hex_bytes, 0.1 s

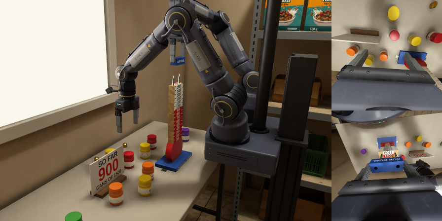R 55 133 1186, -1 100 -1, -46 -1 -89, 89. L -154 403 1067, 0 100 -1, 46 1 89, 107. Base. Camera 626, 0 30 95, 100 -1 0

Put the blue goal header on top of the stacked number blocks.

80182D80580E8018013C58007DD80A7F380080006C80080E800
